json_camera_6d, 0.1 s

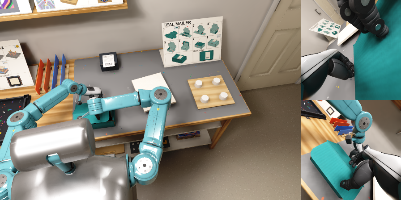R -285 65 1113, 0 58 82, -36 -76 54, 59, tips 15 10 124, 22 83 125, 4 83 125. L -320 5 1269, 0 58 82, -84 45 -32, 0, tips 15 -41 125, 21 -56 126, 4 -50 126. Base. Camera 1887, 0 -58 -82
{"right": {"position": [-0.285, 0.065, 1.113], "rotation": [-0.934, 0.293, -0.205, -0.358, -0.761, 0.542], "gripper": 0.059, "thumb": [0.015, 0.010, 0.124], "index": [0.022, 0.083, 0.125], "middle": [0.004, 0.083, 0.125]}, "left": {"position": [-0.320, 0.005, 1.269], "rotation": [0.546, 0.684, -0.483, -0.837, 0.446, -0.315], "gripper": 0.000, "thumb": [0.015, -0.041, 0.125], "index": [0.021, -0.056, 0.126], "middle": [0.004, -0.050, 0.126]}, "base": [0.000, 0.000, 0.000]}

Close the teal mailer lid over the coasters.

{"right": {"position": [-0.285, 0.066, 1.113], "rotation": [-0.933, 0.295, -0.206, -0.359, -0.759, 0.543], "gripper": 0.057, "thumb": [0.015, 0.010, 0.124], "index": [0.022, 0.082, 0.125], "middle": [0.004, 0.084, 0.125]}, "left": {"position": [-0.320, 0.005, 1.269], "rotation": [0.547, 0.685, -0.482, -0.837, 0.447, -0.315], "gripper": 0.000, "thumb": [0.015, -0.046, 0.123], "index": [0.021, -0.052, 0.125], "middle": [0.004, -0.049, 0.125]}, "base": [0.000, 0.000, 0.000]}
